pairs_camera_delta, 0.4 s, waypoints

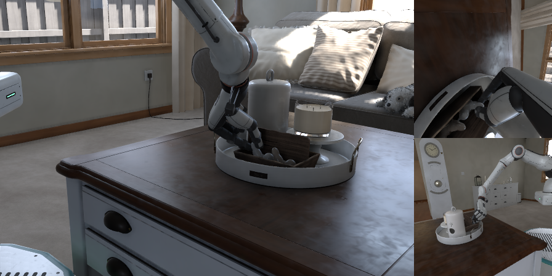R 117 16 1157, 63 61 49, -72 21 66, 1, tips 22 48 176, 23 76 178, 9 64 89, -14 61 80, -31 60 72. Camera 407, 1 -96 -28

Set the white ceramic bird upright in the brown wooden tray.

position x=+0 y=+0 z=+0 rotation rx=+0.0 ry=+0.0 rz=+0.1 grip=+5 thumb thumb_x=+1 thumb_y=-4 thumb_z=+0 index index_x=+0 index_y=+3 index_z=+0 middle middle_x=+0 middle_y=+0 middle_z=+0 ring ring_x=+0 ring_y=+0 ring_z=+0 little little_x=+1 little_y=+0 little_z=+0
